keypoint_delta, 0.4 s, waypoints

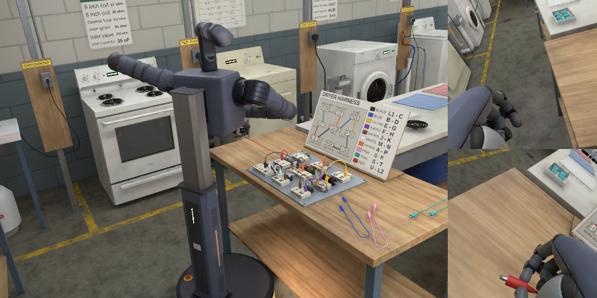R 29 764 2000, -4 100 8, 81 -1 59, 0, tips 18 36 106, 19 56 108, 7 45 62, -10 43 56, -22 42 51. L -273 593 2192, 23 94 -25, -73 0 -69, 14, tips 17 -27 106, 17 -67 108, 6 -44 74, -10 -40 66, -22 -39 60. Base. Camera 865, -3 38 92, 100 8 0

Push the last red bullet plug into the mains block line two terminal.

R509463471532493428545493423t503521487i504480486m500500500r500500500l501499501 L500500501496500496503500502t500500500i500500500m500500500r500500500l501500500 B500500500
